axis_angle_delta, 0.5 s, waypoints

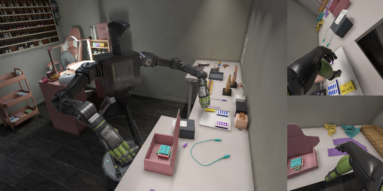R 638 -260 244, -10 47 -88, 100 5 -9, 96, tips 15 -12 123, 21 106 124, 4 106 125, -13 107 122, -28 104 102. L 428 476 97, 20 15 -97, -64 77 -1, 42, tips 15 -19 124, 21 -75 125, 4 -75 125, -12 -76 122, -27 -78 109. Base. Camera 1171 -463 774, -77 44 -46, 52 85 -5

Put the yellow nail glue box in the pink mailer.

right position: 0.0 0.0 0.0; thumb: 0.0 0.0 0.0
left position: -0.5 8.5 -4.2; rotation: 0.91 0.39 -0.11 0.3; gripper: 4.1; thumb: 0.0 0.0 0.0; index: 0.0 0.0 0.0; middle: 0.0 0.0 0.1; ring: 0.0 0.0 0.0; little: 0.0 0.0 0.0
base: 0.0 0.0 0.0
